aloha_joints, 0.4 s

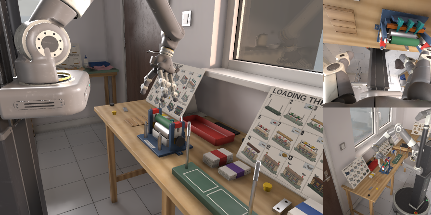R joints -29 36 6 103 -22 76 81, 421 257 190, -35 -17 -92, 38 -92 3, 133, tips 0 -80 176, 30 121 160, 0 76 178, -30 125 157. Torso joints 755. Base. Camera 236 -723 463, 21 92 -32, 98 -22 2
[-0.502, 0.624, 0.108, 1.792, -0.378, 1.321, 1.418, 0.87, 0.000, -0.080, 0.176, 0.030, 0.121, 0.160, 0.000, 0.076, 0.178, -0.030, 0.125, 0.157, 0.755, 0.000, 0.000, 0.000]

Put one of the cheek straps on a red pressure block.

[-0.590, 0.629, 0.203, 1.756, -0.430, 1.275, 1.357, 0.68, 0.000, -0.068, 0.176, 0.030, 0.124, 0.157, 0.000, 0.056, 0.178, -0.030, 0.125, 0.157, 0.755, 0.000, 0.000, 0.000]
